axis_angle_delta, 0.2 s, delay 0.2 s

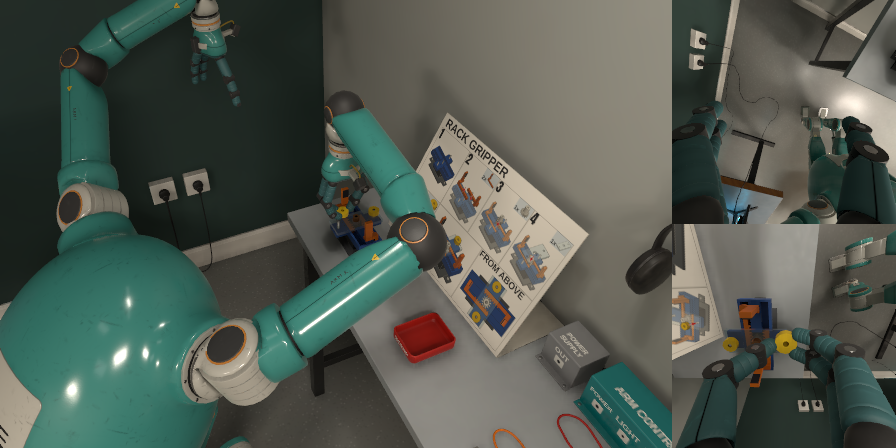R 504 -45 149, -1 0 -100, -96 28 1, 14, tips 0 -16 145, 12 16 146, -12 12 146. L 491 360 271, 0 0 -100, 0 -100 0, 126, tips 0 75 145, 12 -74 147, -12 -74 147. Base. Camera -137 -699 946, 51 53 -68, 72 -69 0

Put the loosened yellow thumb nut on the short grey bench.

right position: -2.6 -4.6 0.0; rotation: -0.01 0.00 -1.00 47.8; gripper: 0.0; thumb: 0.0 1.5 -0.7; index: 0.0 -1.5 -0.6; middle: 0.0 -0.9 -0.3
left position: 0.0 0.0 0.0
base: 0.0 0.0 0.0
